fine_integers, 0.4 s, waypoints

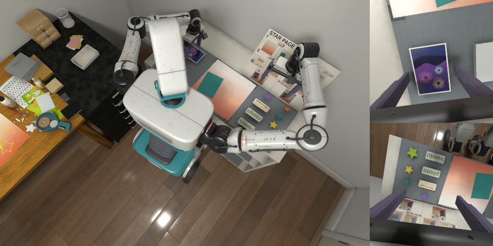R 419 -336 297, 0 0 -100, 0 100 0, 128. L 552 184 60, 1 0 -100, -99 13 -1, 113. Base. Camera -201 -217 1152, 27 16 -95, 53 -85 1
41876,-33558,29671,-22,-31415,-31,12800,55210,18424,5963,-20697,23561,-35,11328,0,0,0

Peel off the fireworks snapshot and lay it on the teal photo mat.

41788,-33639,29676,-21,-31413,-29,12800,55197,18443,4285,-20685,23572,-31,11328,-2,1,-4
